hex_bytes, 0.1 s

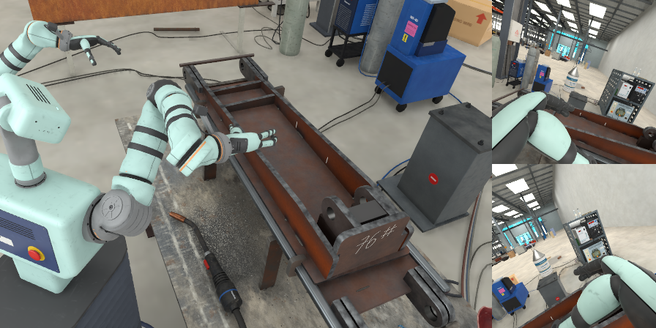R 62 576 747, 20 35 92, 98 -3 -20, 81, tips 13 -10 103, 18 89 104, 3 89 105. L -391 646 1171, 77 40 -50, -57 6 -82, 81, tips 13 10 103, 18 -89 104, 3 -89 105. Camera 1411, 5 67 74, 100 -8 0

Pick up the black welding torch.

7EF7D98647FF7937A30E88008008008008008008008008007B08278547F981F7EB2B480074882880088581B80085280D
